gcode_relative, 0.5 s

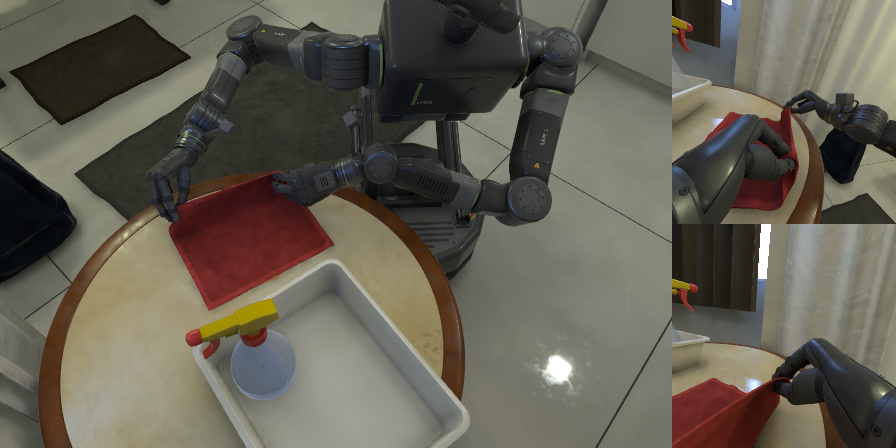R 407 -587 746, 77 3 -64, 49 -67 56, 0, tips 15 38 125, 25 48 125, 8 50 127, -10 43 56, -22 42 51. L 321 -374 746, -47 -70 -54, -72 66 -24, 0, tips 14 -38 126, 23 -48 125, 7 -50 126, -10 -43 56, -22 -42 51. Camera 1023 -284 1581, -57 3 -82, 4 100 0

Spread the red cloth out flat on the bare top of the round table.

T1 G91 G1 X76.5 Y33.3 Z84.1 A6.1 B1.5 C3.9 S0.0
T2 G91 G1 X76.3 Y33.6 Z83.7 A1.3 B1.0 C8.4 S0.0
